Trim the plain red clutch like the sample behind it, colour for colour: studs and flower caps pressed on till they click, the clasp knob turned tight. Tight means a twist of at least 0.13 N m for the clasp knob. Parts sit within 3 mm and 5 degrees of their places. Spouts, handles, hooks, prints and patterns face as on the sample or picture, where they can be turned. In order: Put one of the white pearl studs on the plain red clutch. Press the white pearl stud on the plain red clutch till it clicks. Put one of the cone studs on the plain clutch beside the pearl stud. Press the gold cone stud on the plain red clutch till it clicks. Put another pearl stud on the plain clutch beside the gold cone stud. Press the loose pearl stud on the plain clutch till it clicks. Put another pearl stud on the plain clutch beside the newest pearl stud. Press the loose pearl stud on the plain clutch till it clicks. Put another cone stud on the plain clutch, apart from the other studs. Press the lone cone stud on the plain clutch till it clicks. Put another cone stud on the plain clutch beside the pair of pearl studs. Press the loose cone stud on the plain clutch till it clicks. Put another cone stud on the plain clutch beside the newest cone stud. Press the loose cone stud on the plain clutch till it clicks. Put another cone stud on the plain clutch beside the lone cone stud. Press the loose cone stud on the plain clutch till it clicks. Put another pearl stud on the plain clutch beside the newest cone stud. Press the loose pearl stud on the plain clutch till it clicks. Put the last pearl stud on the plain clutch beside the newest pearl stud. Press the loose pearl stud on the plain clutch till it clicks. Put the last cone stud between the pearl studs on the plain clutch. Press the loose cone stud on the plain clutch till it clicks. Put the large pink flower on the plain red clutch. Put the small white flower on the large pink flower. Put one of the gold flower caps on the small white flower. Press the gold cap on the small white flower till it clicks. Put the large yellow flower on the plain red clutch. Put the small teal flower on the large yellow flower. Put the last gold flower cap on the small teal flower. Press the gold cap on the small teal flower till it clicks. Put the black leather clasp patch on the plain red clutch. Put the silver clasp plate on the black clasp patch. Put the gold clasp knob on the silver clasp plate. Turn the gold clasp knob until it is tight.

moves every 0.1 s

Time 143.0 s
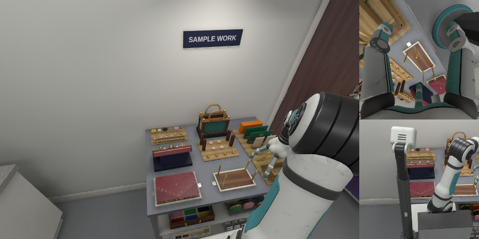C538 R611653363500600500402500479158t500410647i585472647m553573647r447573647l415472647e560538292 E488539

R500499499
E500510
E500534
E500562
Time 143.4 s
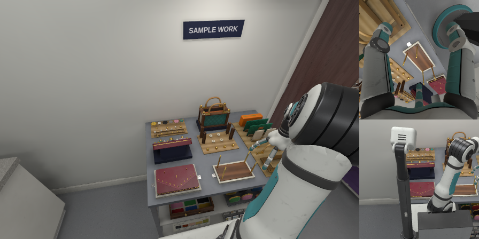C542 R611652364500600500402500479158t500410647i585472647m553573647r447573647l415472647e560536293 E488543

E500579
E500574
E500550
hold
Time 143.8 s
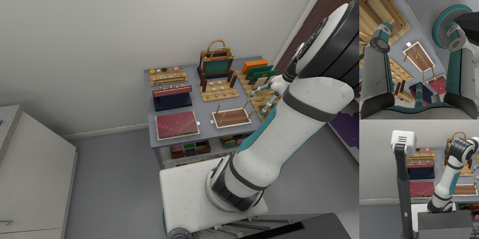C559 R610646368500600500402500479158t500410647i585472647m553573647r447573647l415472647e560531298 E488559

hold
hold
hold
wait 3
B499504497
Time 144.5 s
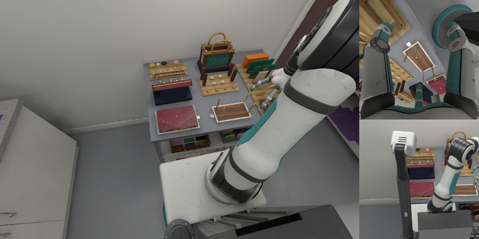C560 R610646369500600500402500479158t500410647i585472647m553573647r447573647l415472647e560531298 E488560

B498510491
B497517485
B496524479
B495531474
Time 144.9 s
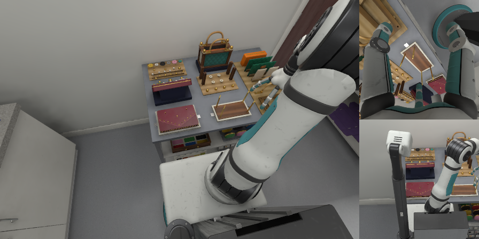C560 R610646369500600500402500479158t500410647i585472647m553573647r447573647l415472647e559531298 E488560

B494537469
B493542464
B493547459
B492552455
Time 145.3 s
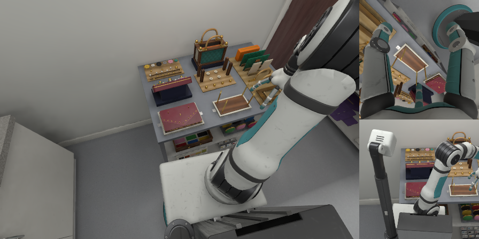C560 R610646369500600500402500479158t500410647i585472647m553573647r447573647l415472647e559531298 E488560

B492556452
B492559449
B492562447
B491564445
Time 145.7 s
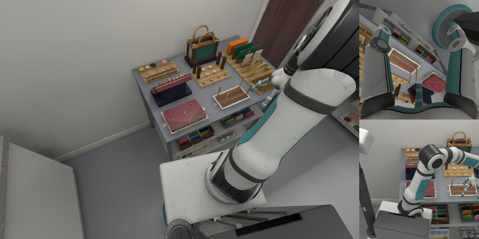C560 R610646369500600500402500479158t500410647i585472647m553573647r447573647l415472647e559531298 E488560

B491565444
B491566443
B491566443
B491565444
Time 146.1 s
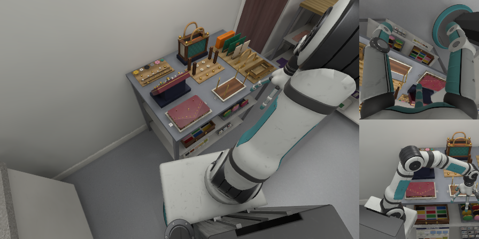C560 R610646369500600500402500479158t500410647i585472647m553573647r447573647l415472647e560531298 E488560

B491563445
B491561447
R500500500 B491558450
B492554453
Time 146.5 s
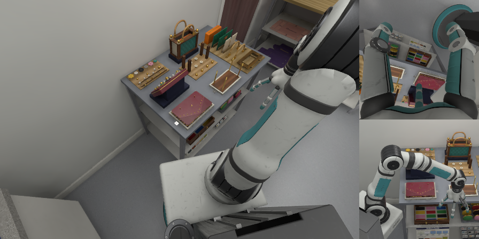C560 R610646369500600500402500479158t500410647i585472647m553573647r447573647l415472647e560531298 E488560

B493550457
B493545461
B493540465
B494534470
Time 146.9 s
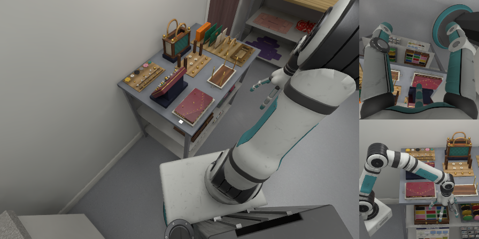C560 R610646369500600500402500479158t500410647i585472647m553573647r447573647l415472647e560531298 E488560

B495528476
B497521482
B498515487
B499508493
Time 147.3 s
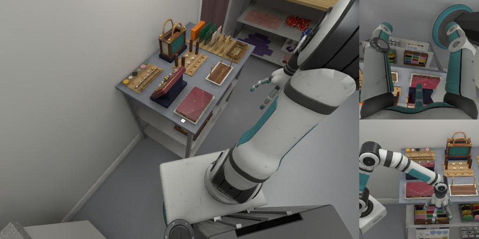C560 R611646369500600500402500479158t500410647i585472647m553573647r447573647l415472647e560531298 E488560

B499504496
B501507494
B503514487
B505523480
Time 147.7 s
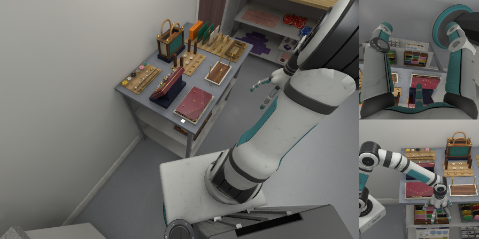C560 R610646369500600500402500479158t500410647i585472647m553573647r447573647l415472647e558531298 E488560

B507532473
B509539467
B510545461
B512550455
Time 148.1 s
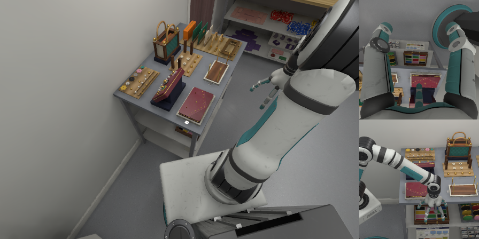C560 R610646369500600500402500479158t500410647i585472647m553573647r447573647l415472647e559531298 E488560

B513556450
B515560446
B516564443
B517567441
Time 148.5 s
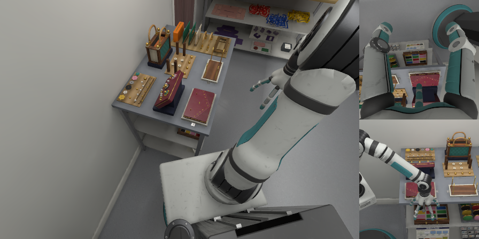C560 R610646369500600500402500479158t500410647i585472647m553573647r447573647l415472647e559531298 E488560

B517569439
B518570437
B518570437
B518570438
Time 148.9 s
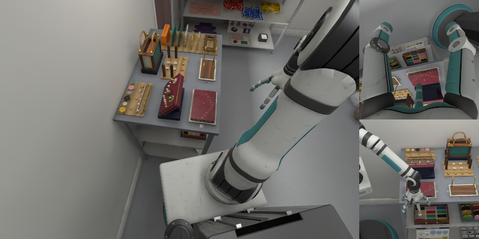C560 R610646369500600500402500479158t500410647i585472647m553573647r447573647l415472647e560531298 E488560

B517568439
B516565441
B515562445
B514558449
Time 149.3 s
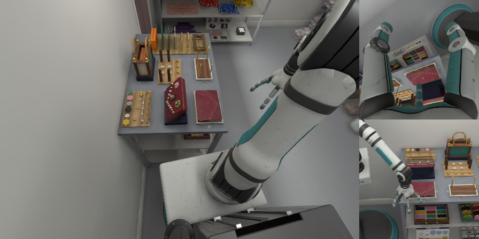C560 R610646369500600500402500479158t500410647i585472647m553573647r447573647l415472647e560531298 E488560

B513553453
B511547458
B509541464
B508534470
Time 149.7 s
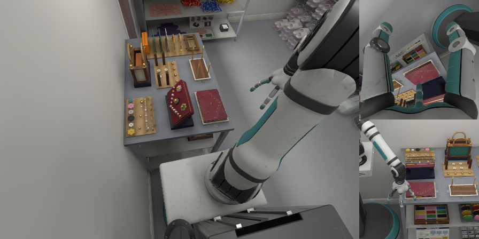C560 R611646369500600500402500479158t500410647i585472647m553573647r447573647l415472647e560530298 E488560

B506526476
B504518483
B502510491
hold
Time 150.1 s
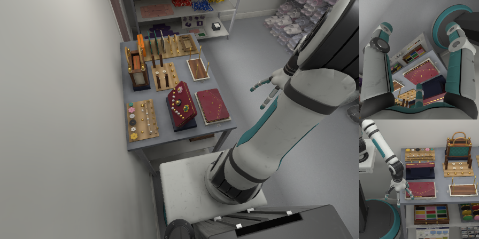C560 R611646369500600500402500479158t500410647i585472647m553573647r447573647l415472647e561531298 E488560

hold
hold
Ri503499499l497499499
Ri512496494l488496494
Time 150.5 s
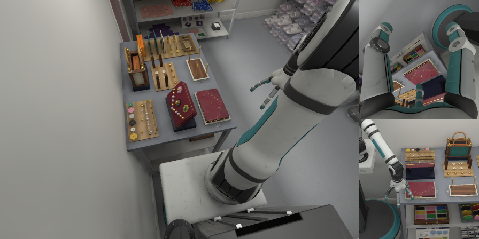C560 R610646369500600500402500479158t500410647i586472647m553573647r447573647l414472647e559531298 E488560

Ri519494489l481494489
hold
Ri513496491l487496491
Ri511497492l489497492
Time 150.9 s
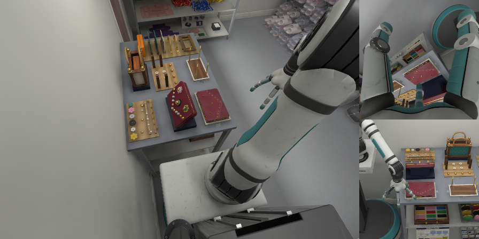C560 R610646369500600500402500479158t500410647i604466636m553573647r447573647l396466636e560531298 E488560

Ri508497493l492497493
hold
Rt500501500m499499500r501499500
R496497499t500504500m497496500r503496500
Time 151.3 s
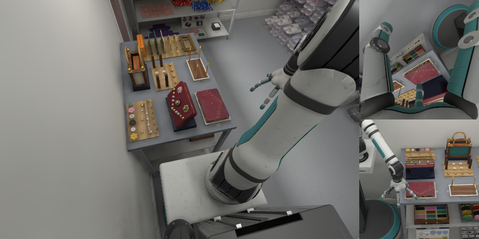C560 R610646369500600500402500479158t500410647i612463630m553572647r447572647l388463630e560531298 E488560

R490495498t500508500m496494500r504494500
R482494496t500510500m495493500r505493500
R475495495500501500500t500510500m494492500r506492500
R470496494t500508500m494491500r506491500
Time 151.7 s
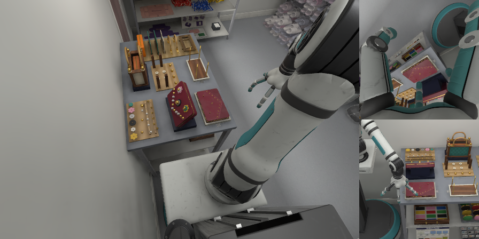C560 R603644368500600500402500480142t500422647i612463629m546564647r454564647l388463629e556529295 E488560

R468497494500501500500t500506500m494491500r506491500
R468497494t500505500m494491500r506491500
R468498494500501501500t500506500m493491500r507491500
R468499494500501501500t500507500m493491500r507491500
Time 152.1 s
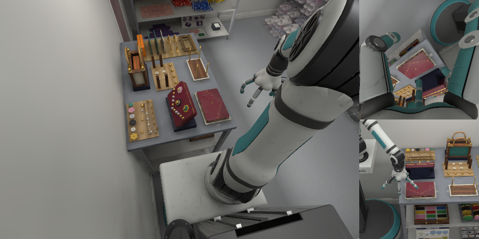C560 R590643365500600500402500481119t500429647i612463629m539553647r461553647l388463629e550527289 E488560

R468500494t500508500m493491500r507491500
R468500494500501500500t500508500m494491500r506491500
R468500494t500508500m493491500r507491500
R469500494500501501500t500508500m493491500r507491500
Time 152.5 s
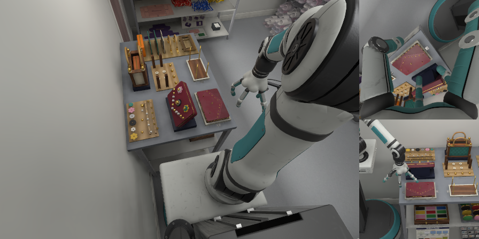C560 R576643363501600500402501482094t500439647i612463629m531542647r469542647l388463629e546525283 E488560

R469501494500501501500t500508500m493491496r507491496
R469502494t500509500m493490492r507490492
R468501494500501500500t500510500m493491489r507491489
R468502493t500511497m494491489r506491489
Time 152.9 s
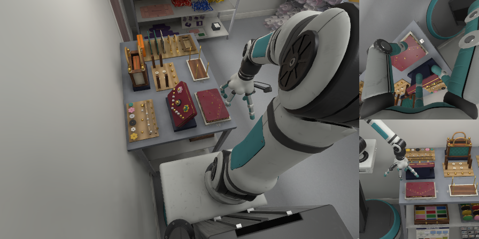C560 R562644361501600500401501484067t500450647i612463629m522530640r478530640l388463629e543525278 E488560

R469502494500501501500t500511494m494492493r506492493
R469503494500501501500t500511490m494492497r506492497
R469503494t500510488m494492499r506492499
R469504494500501501500t500510492
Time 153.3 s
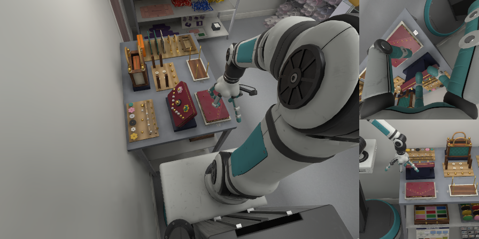C560 R549645358501600500401501485041t500465637i612463629m515520633r485520633l388463629e542525275 E488560

R469504494t500510496m497495500r503495500
R469504494500501501500t500508499m497496500r503496500
R469504494t500506500
R469505495500501500500t500505500
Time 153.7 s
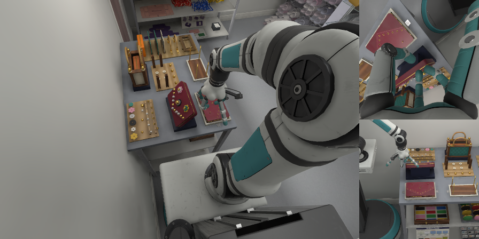C560 R535647356500600500401500486025t500476633i612463629m511515633r489515633l388463629e541525274 E488560

R470505494t500506500
R470506494500501501500t500505500
R470506494t500503498i499501501m498497498r502497498l501501501
R470507495500501501500t500502500i501500500m500499500r500499500l499500500
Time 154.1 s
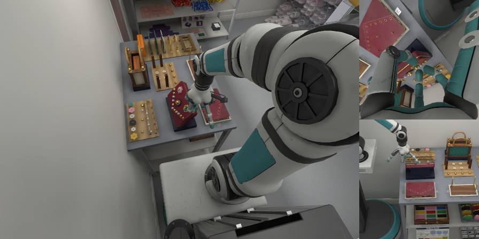C560 R522650353501600500401501488019t500482633i612463629m510514633r490514633l388463629e541525275 E488560

R470507495t500501500
R470508495500501501500m501501501r499501501
R470508495
R470509494500501501500r500501500
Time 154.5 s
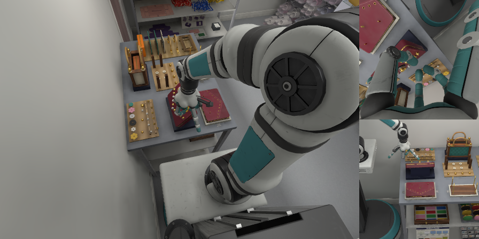C560 R508653351500600500401500489019t500482633i613463629m510514633r490514633l387463629e538525280 E488560

R470510495
R471510495500501501500
R472510495
R472512495500501500500
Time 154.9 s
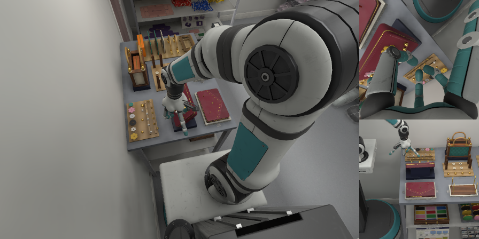C560 R495658349500600500400500490019t500482633i613463629m510514633r490514633l387463629e534526285 E488560

R472513495
R472514496500501501500
R473514496
R474515496500501501500
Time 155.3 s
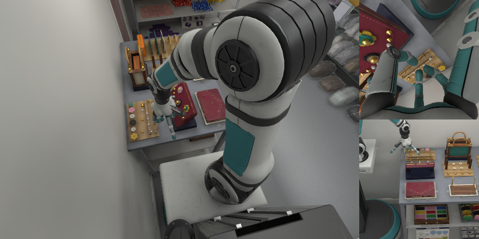C560 R483664347500600500400500492019t500482633i613463629m510514633r490514633l387463629e526528292 E488560

R475517496
R476519496500501501500
R477520496
R478522497
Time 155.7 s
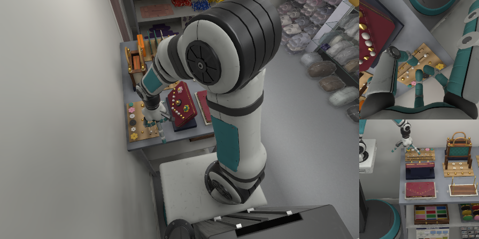C560 R472673346500600500400500493019t500482633i613463629m510514633r490514633l387463629e517532298 E488560

R480524497500501500500
R483525497
R487526498500501501500
R493518499
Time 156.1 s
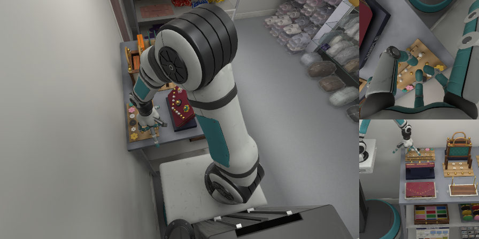C560 R464684345500600500400500494019t500482633i613463629m510514633r490514633l387463629e508538304 E488560

R498507499
hold
hold
hold
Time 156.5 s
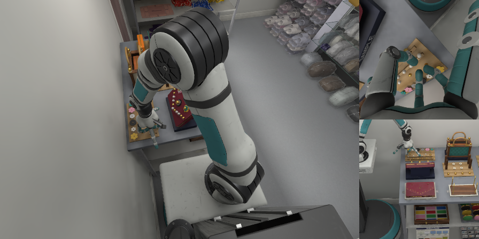C560 R463686345500600500400500494019t500482633i613463629m510514633r490514633l387463629e506539305 E488560

hold
hold
R502498500
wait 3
R499509499
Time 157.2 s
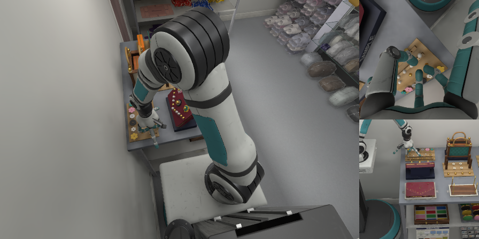C560 R463686345500600500400500494019t500482633i613463629m510514633r490514633l387463629e506539305 E488560

R497518498
R498518499
R500510499
R501504499
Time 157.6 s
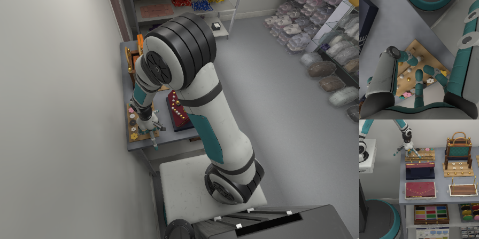C560 R462692345500600500400500494019t500482633i613463629m510514633r490514633l387463629e503543308 E488560

R501502499
hold
hold
hold
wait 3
